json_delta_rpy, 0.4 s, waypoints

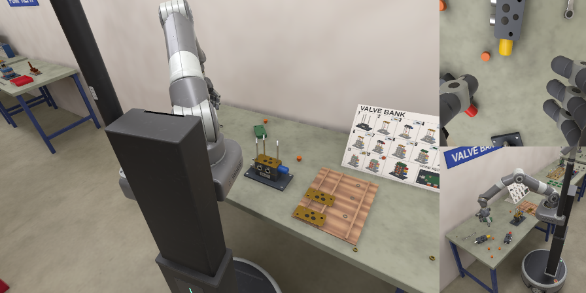R 626 302 212, 1 -2 -100, 87 -49 2, 83, tips 0 -54 176, 30 53 178, 0 52 178, -30 53 178. Base. Camera -457 -360 860, 71 40 -59, 41 -90 -12

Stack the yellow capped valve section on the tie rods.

{"arm": {"position": {"x": 34.4, "y": 69.5, "z": -132.7}, "rotation": {"roll": 0.5, "pitch": -0.7, "yaw": -5.0}, "thumb": {"thumb_x": 0.0, "thumb_y": -0.4, "thumb_z": 0.0}, "index": {"index_x": 0.0, "index_y": 0.5, "index_z": -0.1}, "middle": {"middle_x": 0.0, "middle_y": 0.1, "middle_z": 0.0}, "ring": {"ring_x": 0.0, "ring_y": 0.5, "ring_z": 0.0}}}
